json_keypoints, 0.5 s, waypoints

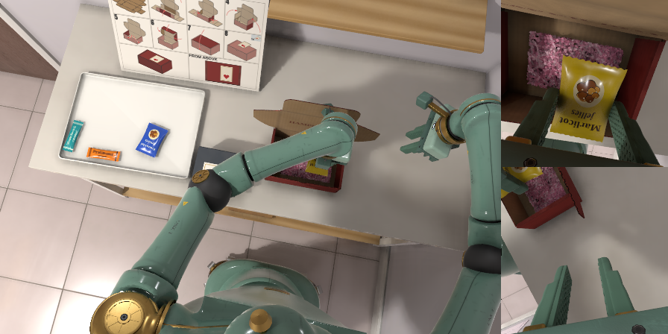R 549 -235 1012, -1 30 -95, 97 -24 -8, 29. L 492 -47 915, -1 0 -100, -2 -100 0, 54. Base. Camera 217 68 1923, 21 5 -98, 21 -98 -1
{"right": {"points": [550.3, -270.9, 1126.5, 525.2, -229.2, 1014.1, 573.0, -240.9, 1009.9]}, "left": {"points": [492.7, -47.3, 1034.7, 491.2, -83.8, 914.6, 492.8, -10.2, 914.8]}, "base": [0.0, 0.0, 0.000]}

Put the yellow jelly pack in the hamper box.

{"right": {"points": [550.1, -270.3, 1126.9, 525.1, -228.6, 1014.5, 572.9, -240.3, 1010.3]}, "left": {"points": [498.2, -55.3, 960.2, 500.2, -86.4, 840.6, 498.3, -27.2, 839.9]}, "base": [0.2, 0.0, 0.000]}
